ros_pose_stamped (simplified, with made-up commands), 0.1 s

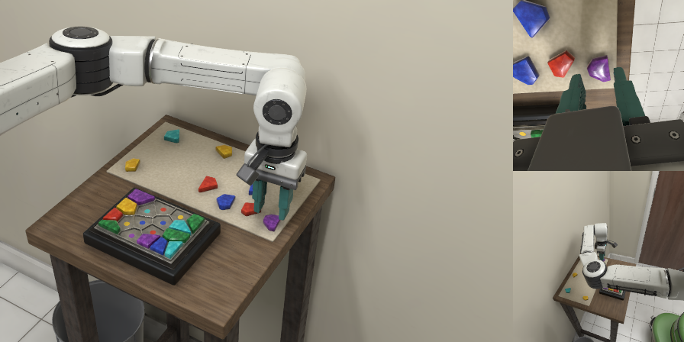R 632 -447 47, 0 0 -100, -28 -96 0, 36. Base. Camera -245 -476 836, 78 5 -63, 10 -99 4
pose: {position: {x: 0.6321, y: -0.4468, z: 0.0470}, orientation: {x: -0.990, y: 0.142, z: 0.000, w: 0.002}}
gripper: {position: 0.0359}
base: {forward: 0.0000, left: 0.0000, turn_left: 0.000}

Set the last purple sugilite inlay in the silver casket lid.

pose: {position: {x: 0.6322, y: -0.4468, z: 0.0429}, orientation: {x: -0.990, y: 0.143, z: 0.000, w: 0.002}}
